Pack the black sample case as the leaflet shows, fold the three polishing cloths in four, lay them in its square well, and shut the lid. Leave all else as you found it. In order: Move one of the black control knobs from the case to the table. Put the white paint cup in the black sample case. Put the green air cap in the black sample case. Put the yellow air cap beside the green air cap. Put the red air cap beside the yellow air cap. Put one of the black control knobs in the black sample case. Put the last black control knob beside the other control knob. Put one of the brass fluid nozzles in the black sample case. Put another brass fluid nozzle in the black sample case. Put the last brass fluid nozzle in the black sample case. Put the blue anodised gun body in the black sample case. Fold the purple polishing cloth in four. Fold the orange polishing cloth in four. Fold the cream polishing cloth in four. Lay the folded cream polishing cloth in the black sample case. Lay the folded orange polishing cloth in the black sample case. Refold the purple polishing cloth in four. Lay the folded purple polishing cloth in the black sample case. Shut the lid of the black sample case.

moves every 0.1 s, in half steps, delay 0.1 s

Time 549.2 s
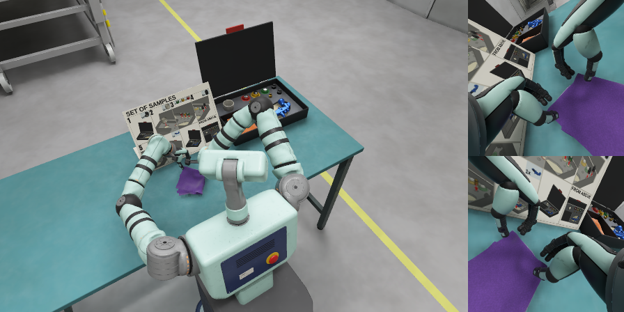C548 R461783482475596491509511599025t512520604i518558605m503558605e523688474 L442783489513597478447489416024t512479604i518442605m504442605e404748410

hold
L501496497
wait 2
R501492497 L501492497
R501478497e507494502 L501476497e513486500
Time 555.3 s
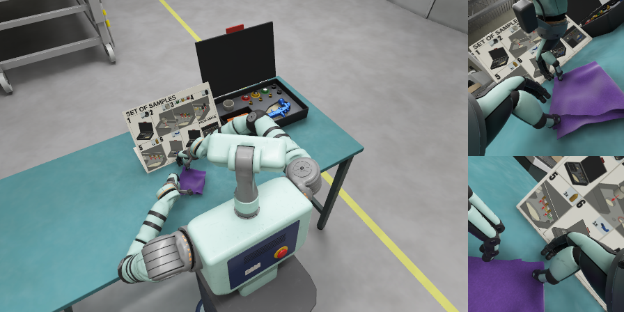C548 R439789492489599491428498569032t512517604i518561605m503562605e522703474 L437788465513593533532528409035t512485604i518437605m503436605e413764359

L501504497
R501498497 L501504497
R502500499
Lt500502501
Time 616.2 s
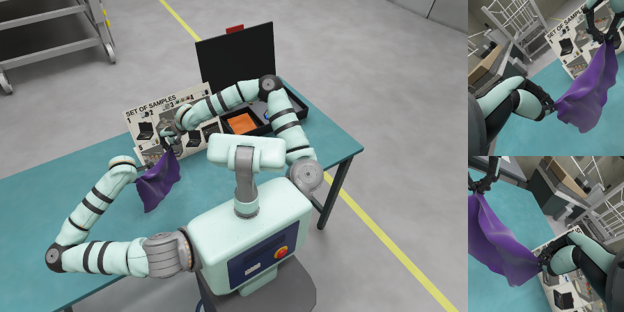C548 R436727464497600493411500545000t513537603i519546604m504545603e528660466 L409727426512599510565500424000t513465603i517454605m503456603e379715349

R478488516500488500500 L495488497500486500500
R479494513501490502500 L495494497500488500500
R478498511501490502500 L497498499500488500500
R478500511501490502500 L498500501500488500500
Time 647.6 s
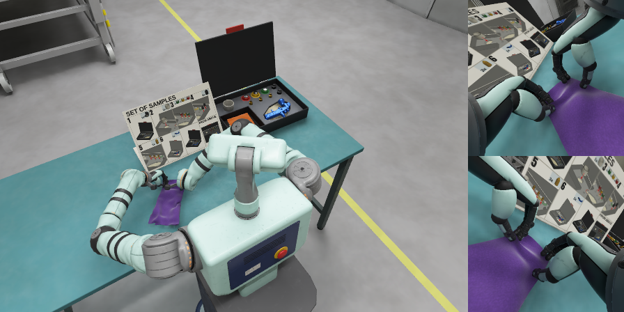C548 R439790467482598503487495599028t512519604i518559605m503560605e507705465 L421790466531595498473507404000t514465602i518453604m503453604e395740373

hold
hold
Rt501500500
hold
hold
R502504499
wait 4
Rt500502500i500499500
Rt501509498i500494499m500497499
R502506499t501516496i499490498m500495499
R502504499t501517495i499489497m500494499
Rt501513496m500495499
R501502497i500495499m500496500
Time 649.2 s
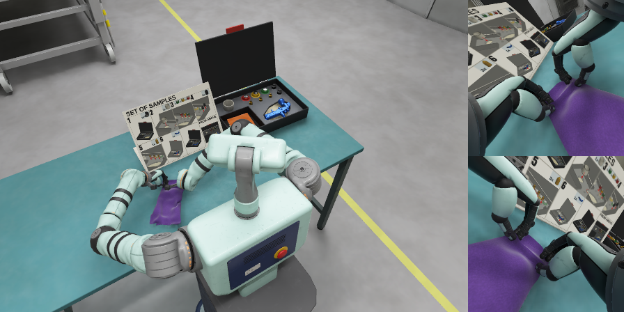C548 R439791467482598503487494599012t514530602i517552604m504556604e507706464 L421790466531595498473507404000t514465602i518453604m503453604e395740373

Rt500505499i500495499m500496500
R501504497t500505499
Rt500506499i500494498m500496500
Rt500503500i500495499
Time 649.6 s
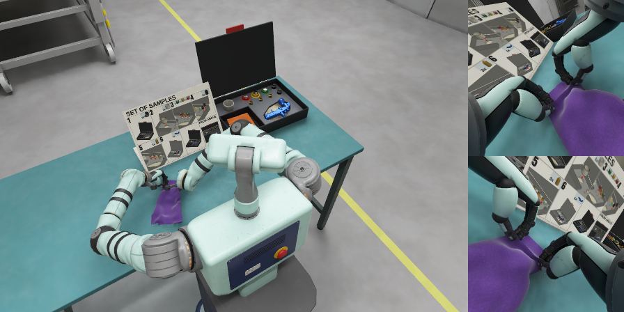C548 R439791467482598504487494599001t514536600i517549603m504552603e506706464 L421790466531595498473507404000t514465602i518453604m503453604e395740373

R503504497t501506498i500493498m500496500
Ri500492498
Rt501508497i500492497m500496499
Ri500492497m500496499
Ri499492497
R503506495m500496499
Rt501509497i499491497
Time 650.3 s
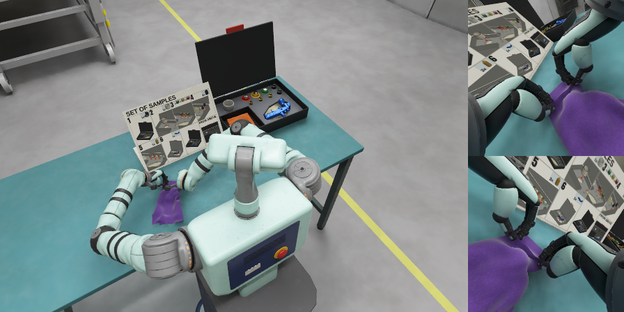C548 R439791466482598504487494599000t514536601i517548604m504550604e506706464 L421790466531595498473507404000t514465602i518453604m503453604e395740373

Rm500496499
R503504497
Ri500490496m500495499
Rt501510496
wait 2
R503500497 L502494499
R503494495 L501490497
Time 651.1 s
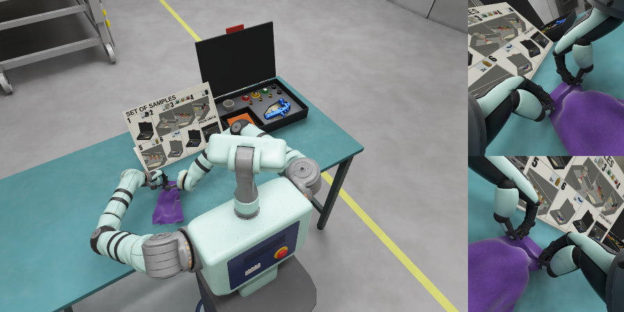C548 R439790466482598504486494599000t514537602i517548604m504549604e506706464 L421790466531595498473507404000t514465602i518453604m503453604e395740373

R501490496 L501486497
R501486497m500496499 L503482497i499510496
R503482497m500496499 L503482497
R503482497t501510496i499490496 L503482497
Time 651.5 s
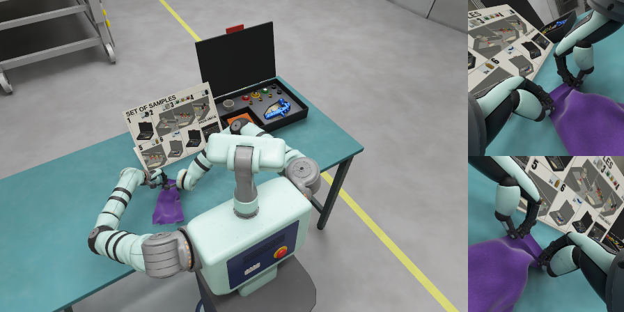C548 R439788466482598503487494599000t514537602i518548604m503547604e506704465 L421787466531595498473506404000t514465602i517453604m503452604e394739373

R503482495i499489496 L503480495498500501500
R503480495497500499500 L501480496
R503480495t501511496m500498499 L501480496498500501500
R503480495498500501500m500498499 L503480495497500499500
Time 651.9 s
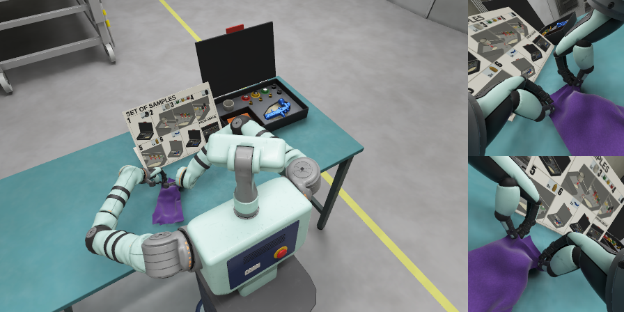C548 R439785465482598503487495599000t513537602i517548605m503545603e507702465 L421784465531595497473506404000t514465602i517453604m503453604e392737372

R503480495496500501500 L503480495497500499500
R503480495t501512495i500488496m500498500 L503480495498500501500
R503482497 L503482495498500501500
R503484497i500487495 L503484497498500501500
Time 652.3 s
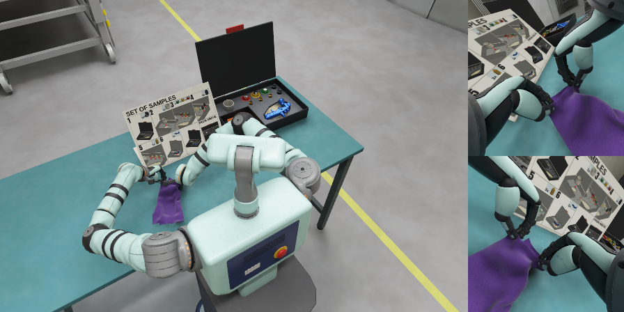C548 R439781464482598501487497599000t513538602i517548605m503543603e508699466 L421780464531595495473504404000t514465602i517453604m503453604e391735372

R503488497497500499500 L501486497498500501500
R503492497t502511495i499487495m500498499 L501490497
R502494499
hold
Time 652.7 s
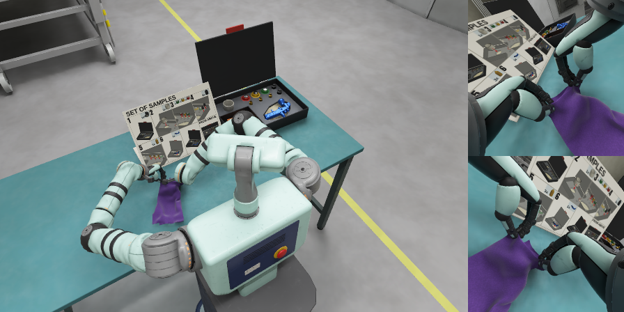C548 R439779463482598500487498599000t513539602i517547605m503542603e508697466 L421778464531595494473503404000t514465602i517453604m503453604e390733372

Rt502512495 L502496499
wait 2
Ri500486495
hold
Ri501486494
Ri501486494m501498500
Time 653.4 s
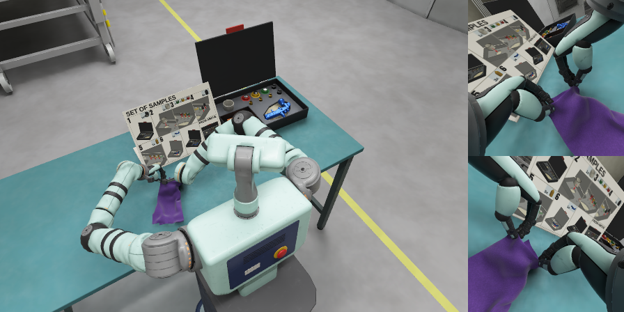C548 R439779463482598500487498599000t512539602i516547606m503542603e508697466 L421778464531595494473503404000t514465602i517453604m503453604e390733372

Rt502512495
hold
hold
Rm500497499
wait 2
R505502503499498503500t501512494 L505502503499500503500
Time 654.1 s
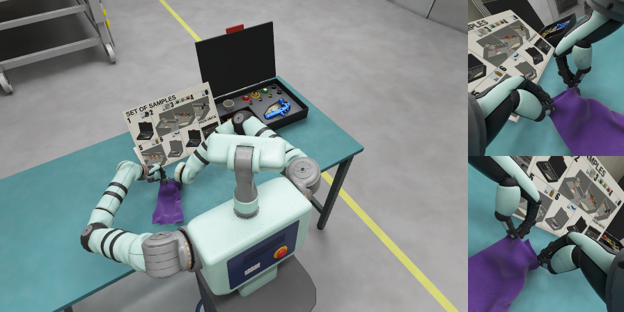C548 R439779463482598500487498599000t513540602i520546606m504541604e508697466 L421778464531595494473503404000t514465602i517453604m503453604e390733372

R507508508499496504500 L506506506499502503500
R509510510497496505500 L505508509499502504500
R509510510497494505500 L508508510499502504500
R508510510497494505500i497486494 L507508508499502504500
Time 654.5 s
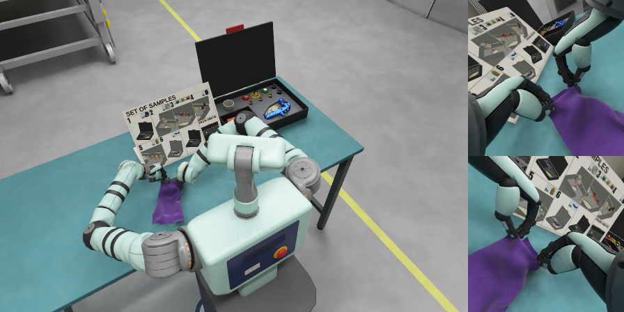C548 R440781465480598498485499599000t513540602i520546606m504541604e510699468 L422780465529595493472502404000t514465602i517453604m503453604e391734374

R507510508497494503500 L504508507499502504500
R506510506499494503500 L504510507499502504500
R506508506501496504500 L504510507500500506500
R506508504499496504500 L504508505502500506500
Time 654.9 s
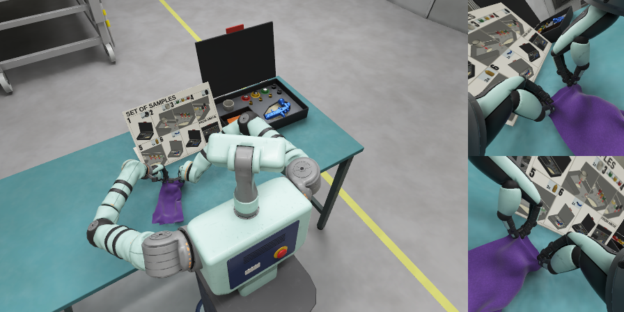C548 R440784467478597495480500598000t513540602i520546606m504541604e513701470 L422783467526596492471500404000t514465602i517453604m503453604e393734377

R505510503499496503500 L503508503501500504500t501487495
R505508503499496503500 L503508503501500504500
R503506503 L501506504501500504500
R503504501501498502500 L501504502i500511496
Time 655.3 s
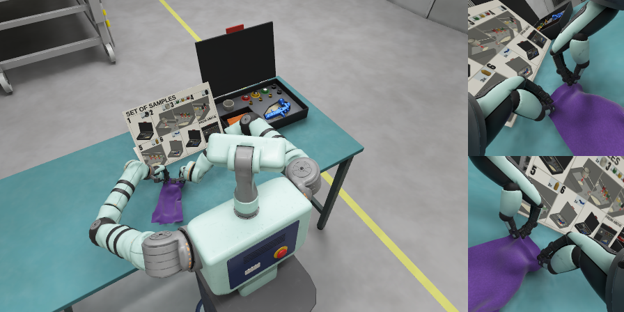C548 R441786468476597494477500597000t513540602i520546606m504541604e515703471 L423785468523597493471500404000t514465603i517453605m503453604e394735378

R504502499501498502500e500500500 L502500499501500502500
L502498499m500505498
Lt501486494
hold
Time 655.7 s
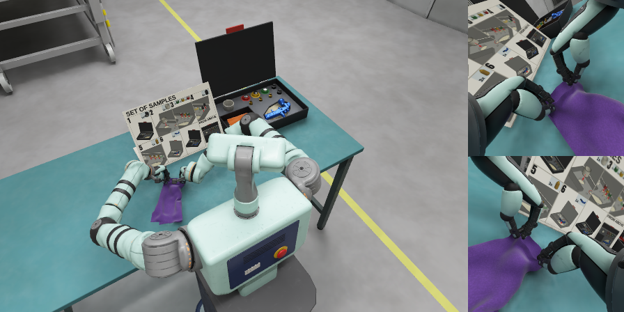C548 R441787468475597494476500597000t513540602i520546606m504541604e515704471 L423787469522597493471500404000t514464603i519453605m503454603e395736378

Li498512495
Rt502511495
R503498501t501506497i497490496m500500499 L501498502t500491497i498508497m500501500
R502498506t500498500i498496498m500504500 L502500506503498501500t499500500i499501499m500496501
R503498508500498500500t500488502i498505499m500509501 L503500508t499508501i499496500m500493502
R504498507t500490503i499502500m500505502 L503500508t499508501
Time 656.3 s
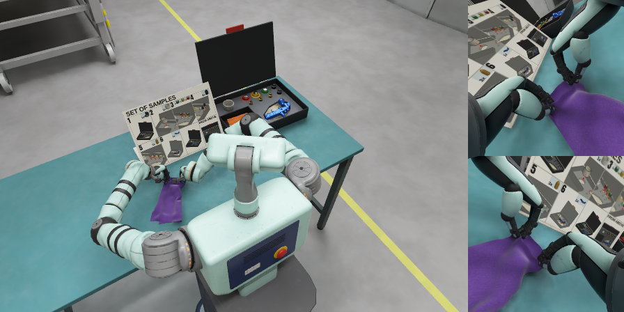C548 R441788469475597494476500597000t513539602i518546606m504543604e515704471 L423787470522597494471500404000t514465603i518453605m503455604e395736379

R504496507499498503500t500488502i500508500m500508501 L503498508501500502500t499510501i500493500m500494501
R503494508t500495501i500503501m500504501 L503496508t500505501i500496501
R502492506501498502500t500494500i500506500m500506500 L504492505501500502500t500505500i500496500m500496500
R503488503501498502500t500498500i500502500m500502500 L503490501501500504500t500503500
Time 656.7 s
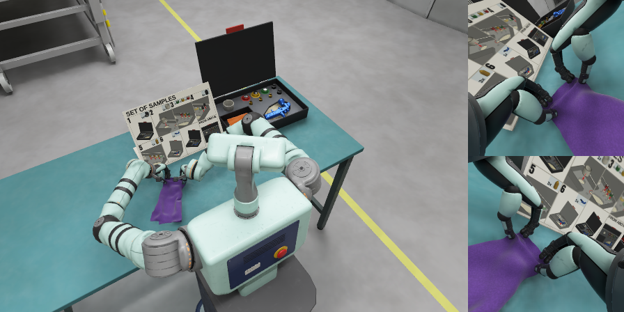C548 R441787471474596493474500597012t513527605i518551605m504552605e517704472 L423787472521598494472500404015t513474604i518447605m503447605e396736380

R503486497501498504500t500493500i500506500m500506500 L501488497t500506500i500495500m500494500
R502484493t500498500i500502500m500502500 L502484493501502504500t500503500i500497500m500497500
R501482489503500501500t500493500i500506500m500506500 L503482489t500507500i500493500m500493500
R502480487503500501500t500498500i500501500m500501500 L502482487501500504500t500502500i500498500m500498500
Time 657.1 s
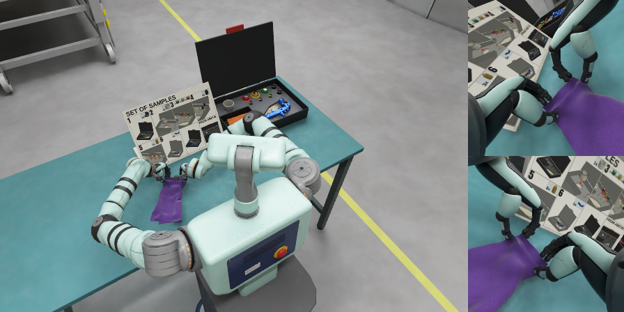C548 R441785471472596493473499596022t513522605i518556606m504557605e518703472 L423785471518598495471500404025t513479604i518442605m503442605e395735380

R502480487503500503500t500493500i500506500m500506500 L501482485t500507500i500493500m500493500
R503482489503500503500t500499500i500502500m500501500 L502482487501502502500t500503500i500498500m500498500
R503484491503500501500t500494500i500506500m500506500 L503484489501502502500t500507500i500493500m500493500
R503486491503500501500t500490500i500509500m500510500 L501486489501502502500t500507500i500493500m500493500
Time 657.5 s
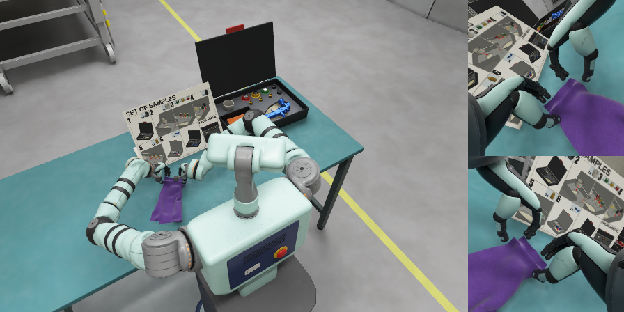C548 R441781468471596496473496596031t512518605i518561606m504561605e518701472 L423782469516599496470500405036t512485604i518437605m503436605e393733378

R502488493t500491500i500509500 L502488493501500502500
R502492493 L503492495501500502500
hold
L501496497
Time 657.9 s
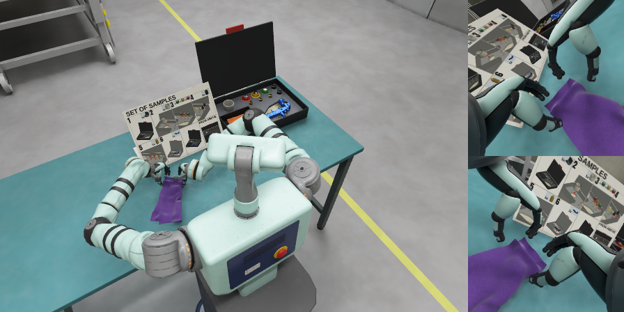C548 R441779467470595497473495596049t512509605i518570606m504571605e518700472 L422780467515599496470501405049t512491604i518430605m503430605e392732376

R502496499
hold
R504496499t500501500i500498500m500498500 Lt500501500i500499500
R518494496501498497500t501506500e505490503 L508498499501494504500
R532490496t500503500m500498500e513484506 L515498499500488506500
R538488494501498497500t500503500i500498500 L516498499500486506500
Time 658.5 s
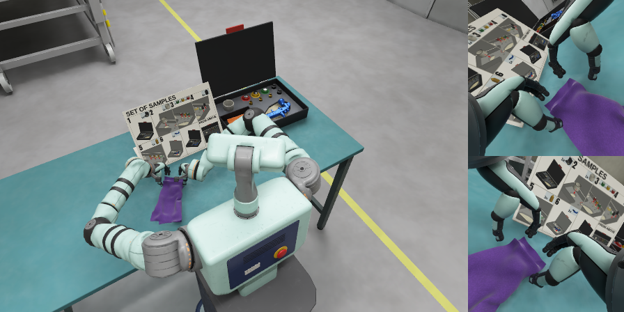C548 R443779467471596497473495596047t512510605i518569606m504570605e518698473 L423780467514599496472500404050t512492604i518429605m503429605e391732376

R538490494501498496500t500508499i500494499m500497499 L516498499503488508500t500501500m500499500
R536492494503498495500t500501500i500499500m500499500e525500511 L515500499503488508500
R534492493503496495500t500506500i500496500m500497500e532514513 L513502500500488506500
R532494494501496496500t500499500i500499500 L513504500501488504500
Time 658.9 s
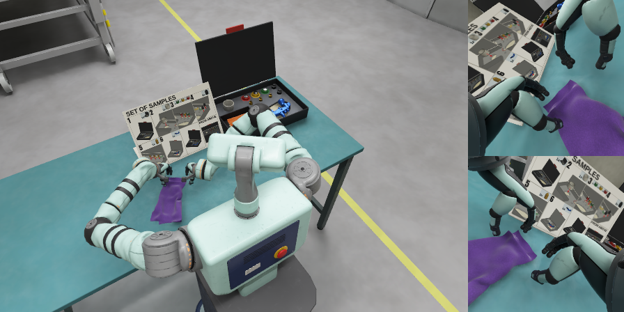C548 R451777466474596498471494596038t513516604i518565605m504567605e523696475 L425781468508600498481500402051t512492604i518429605m503429605e392732376

R528496495501496496500t500502500i500498500m500499500 L513506500501488504500
R525496494501494496500t501508498i500494499m500497499 L512508498501490504500
R524496496501494497500t500502500i500496500m500495500 L509510497501490504500
R520498498501494497500t500499500i500499500m500500501 L508510497501490504500
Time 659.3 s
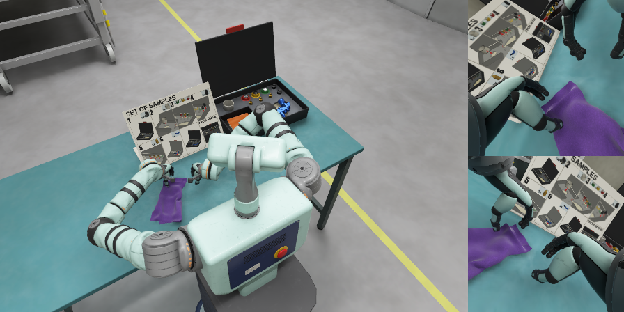C548 R457777465477597497467495594033t513519604i518563605m504565605e528696477 L428782468506600500490500400051t512493604i518429605m503429605e393734377

R518498496501494497500t500503500i500498500m500499500 L508510499501490502500
R513496496t500498500i500500501m500498500 L506510500501494502500
R509498497t500503500i500498500 L504510499
R506498498t500497500i500501500 L501510497
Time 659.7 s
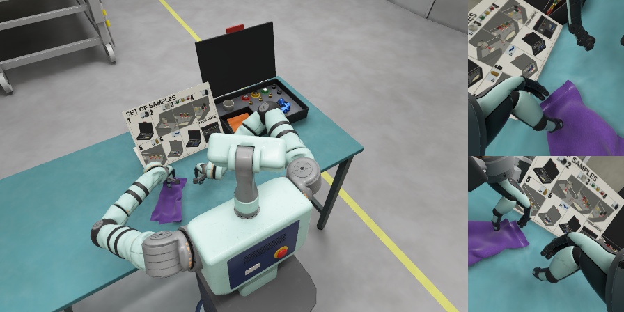C548 R461777464478598498463494593028t513521604i518560605m504562605e531696478 L429785468504600500497500400051t512493604i518429605m503429605e395737377

L501510497
L501510497
L501506497
L502502499
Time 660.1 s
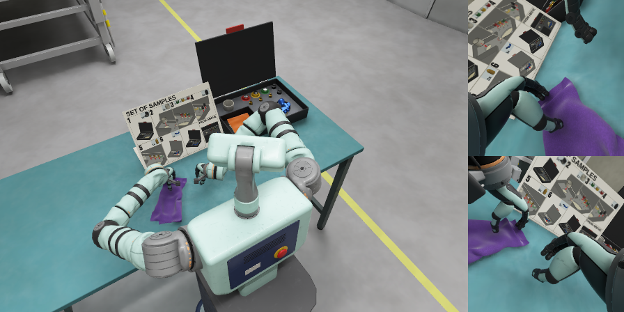C548 R461777464478598497463494593030t513518604i518561605m504561605e532696478 L429788468503600500497500400051t512493604i518429605m503429605e396738377

R504498499 L502502499
hold
hold
R501496497
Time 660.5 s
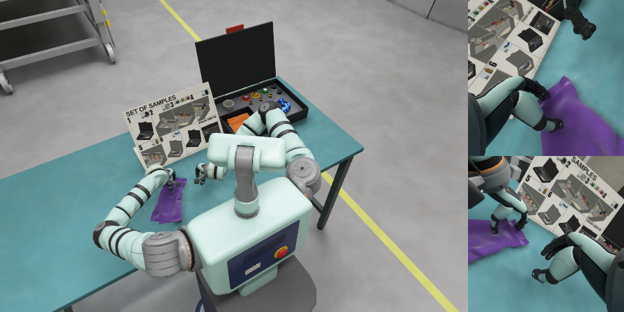C548 R461777464478598497463494593030t513518604i518561605m504561605e532696478 L429790468503600500497501400051t512493604i518429605m503429605e396739377

hold
hold
hold
L501496497
R499498498
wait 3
L501498497
L501502497
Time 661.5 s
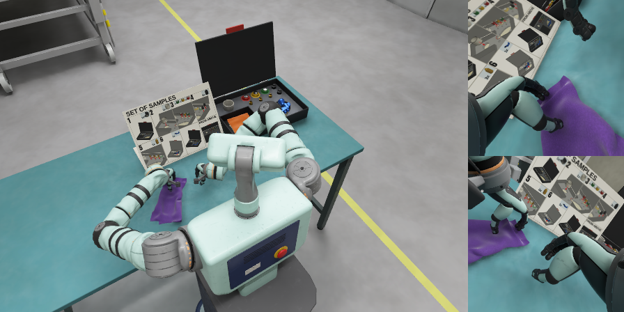C548 R461777464478598497463494593030t513518604i518561605m504561605e532696478 L429789468503600500497501400051t512493604i518429605m503429605e396739377

L501504497
L502504499
L502504499
L501504497
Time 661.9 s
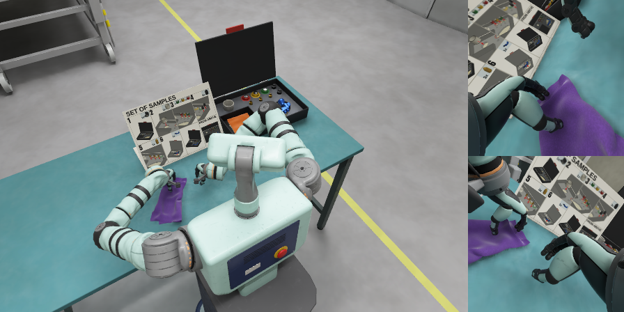C548 R461777464478598497463494593030t513518604i518561605m504561605e532696478 L429791468504600501497501400051t512493604i518429605m503429605e396739377

Lm501499500
Lt501500500
hold
Lm500499501
Lt501500501
hold
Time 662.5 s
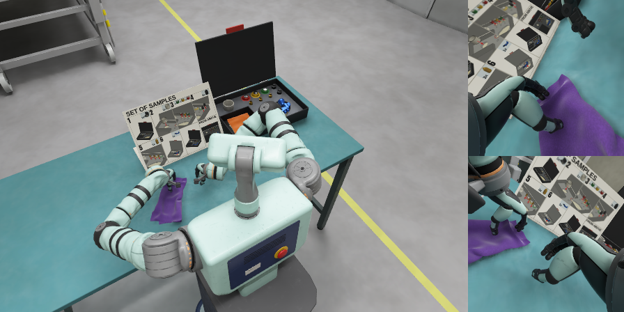C548 R461777464478598497463494593030t513518604i518561605m504561605e532696478 L429791468503600500497501400052t512493604i518429605m504429605e396739377

hold
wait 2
Li500501500m500500501
L500504494t501494500i500505500m500503500
Lt501487498i500510499m500505499
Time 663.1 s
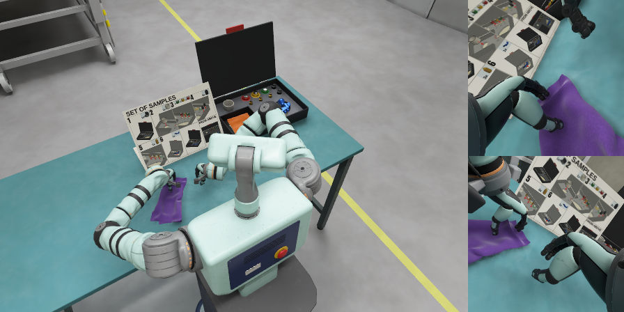C548 R461777464478598498463494593030t513518604i518561605m504561605e532696478 L429790468503600500497501400051t512493605i518429605m504429605e396739377

L500504494t501481498i500513499m500508499
L502504493t501481497i500512498m500509499
L502504493t501484497i500511498m500509499
L500502494t501488497i500509498m500509499
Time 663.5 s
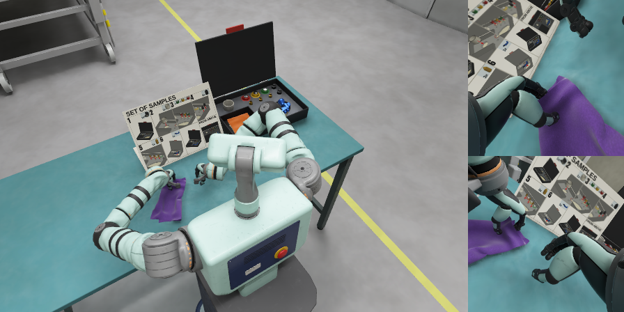C548 R461777464478598498463494593030t513518604i518561605m504561605e532696478 L429791467503600500497500400025t513477603i518442604m504436604e396739376

L499502492t500495499i500505500
L501502491t500496499i500505500m500505500
L502504493t500501501i500502501m500503501
L500504494t500497499i499504499m500504500
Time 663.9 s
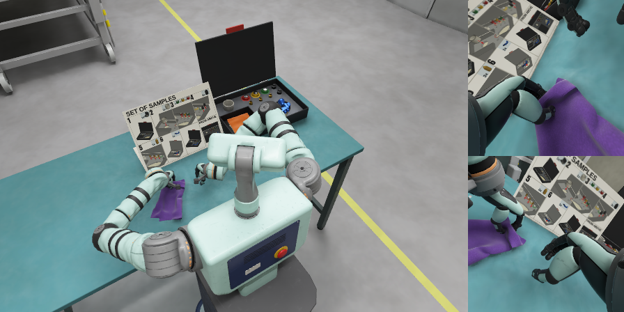C548 R461777464478598497463494593030t513518604i518561605m504561605e532696478 L429791466503600501497501400007t514468601i518451603m504445603e396740375

L499504492t500499500i500502500m500503501
L499504492t501493498i500505499m500504500
L499506492t501492498i500507499m500504500
L499506492t501490497i499507498m500504499
